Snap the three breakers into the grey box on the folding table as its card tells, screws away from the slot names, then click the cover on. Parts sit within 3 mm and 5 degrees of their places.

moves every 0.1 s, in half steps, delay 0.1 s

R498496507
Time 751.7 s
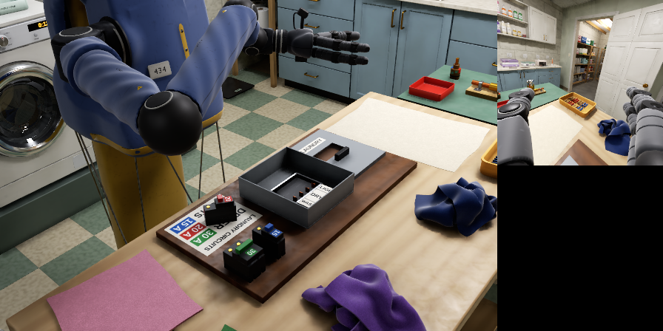C532 R563623576600507494494492400152t500408677i515590678m485590678e459617470

B497502495
B489509482
B479517465
B470524450
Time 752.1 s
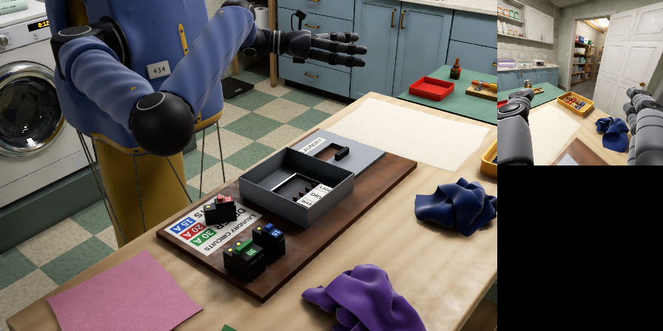C532 R561623573599508490491493401152t500408677i515590678m485590678e455617472

R495494514 B464530440
B461533434
B461533434
B465529441
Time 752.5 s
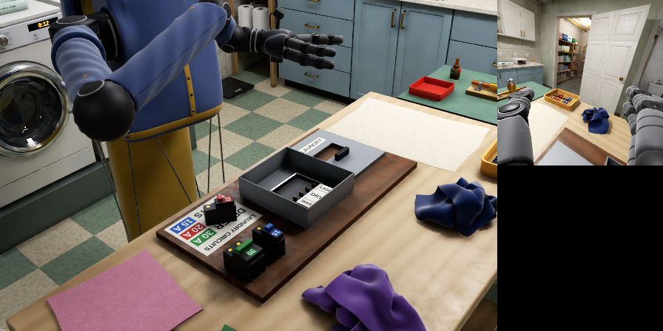C532 R545622569596507472473492404152t500408677i515590678m485590678e424617486

B471524451
B479517465
B489508483
hold
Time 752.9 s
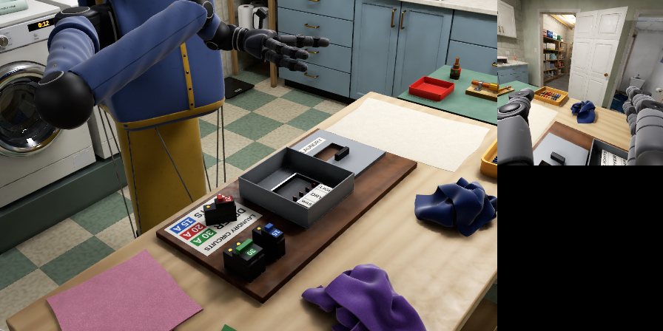C532 R534622567591508460461492408152t500408677i515590678m485590678e399618502

hold
hold
hold
hold
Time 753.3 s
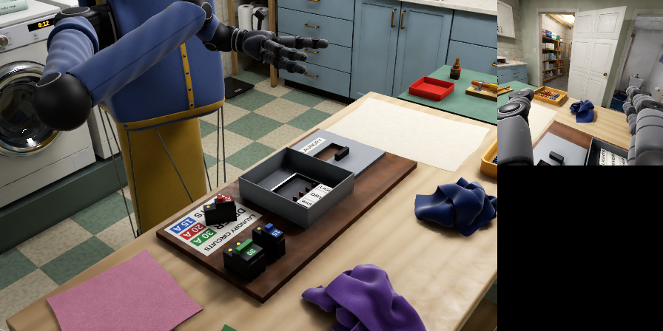C532 R533623566591508460461493408152t500408677i515590678m485590678e398618503

hold
hold
R491504498505502503500t500502500i500498500m500498500
R479510489510502506500t500511500i500489500m500489500
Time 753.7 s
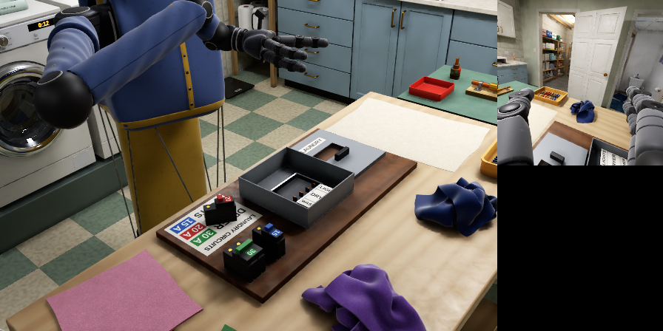C532 R533623567591508460461493408152t500408677i515590678m485590678e398617503

R459522475515506511500t500512500i500488500m500488500
R440534459522508515500t500511499i500489499m500489499
R429544448530512519500t500508499i500490499m500490499
R418552438535516522500t500507500i500489500m500489500
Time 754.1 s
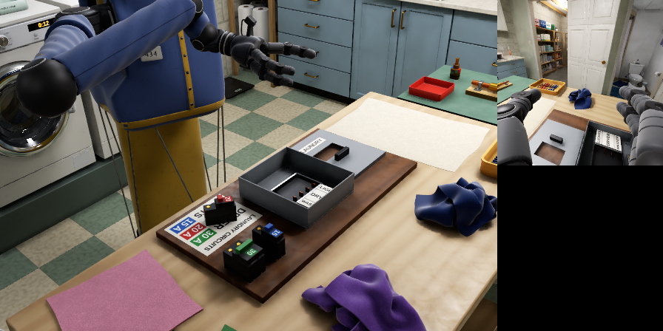C532 R525628561589518459458500409135t500420677i515578678m485578678e392610502

R418552438533518523500t500506500i500488500m500488500
R421552440531520523500t500506500i500488500m500488500e399450501
R423550441528522522500t500507500i500488500m500488500e403440506
R424548443528522522500t500508500i500495500m500495500e402440512
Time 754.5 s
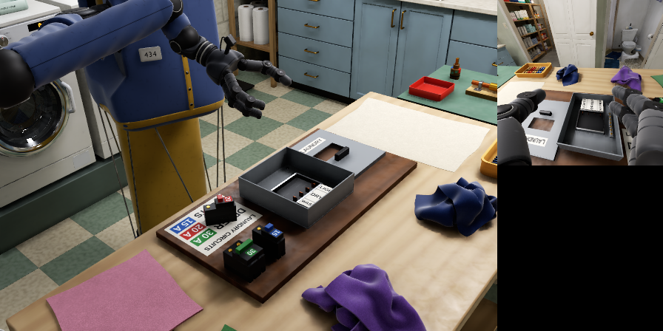C532 R505642545578543455444515418110t500429677i515563678m485563678e372603501

R423552441528522522500t500508500i500495500m500495500e409454517
R423550439526524522500t500509500i500497500m500497500e414454518
R420552438526526522500t500499500e427460521
R421552440524528523500t500509500i500489500m500489500e437460520
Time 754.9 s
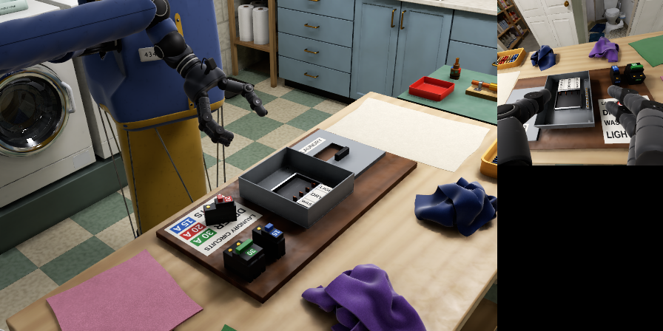C532 R487654531562563453429521433095t500439677i515557678m485557678e353591504

R424552443522528521500t500503500i500499500m500499500e445442526
R433544447517528518500t500505500e459418533
R446534458512522515500e473418534
R462522472509516512500e486438526
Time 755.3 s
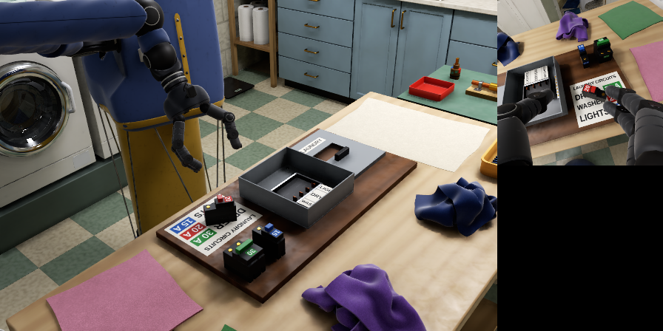C532 R473665519545576453415520450088t500443677i515553678m485553678e342578510

R478512485506510507500e492462518
hold
hold
R500496502500500502500
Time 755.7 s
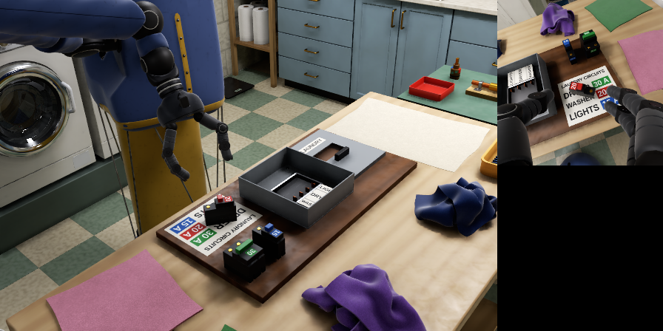C532 R466669515538580453411517458089t500443677i515555678m485555678e341568514

hold
hold
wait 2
R503496505
R504494507
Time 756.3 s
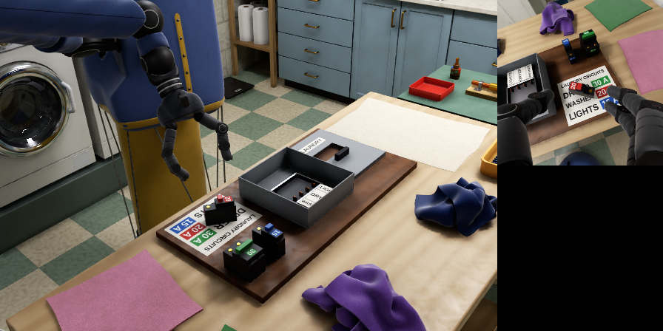C532 R466669515537580453411517458089t500443677i515555678m485555678e341568514

hold
hold
hold
R504502499505500503500
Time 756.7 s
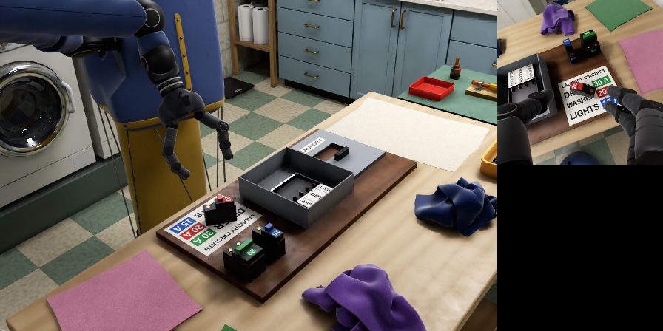C532 R467668515537580453411517458089t500443677i515555678m485555678e341567514

R506506492511500510500
R513512484520500515500
R519516477528500522500
R523522469536500530500e551498491
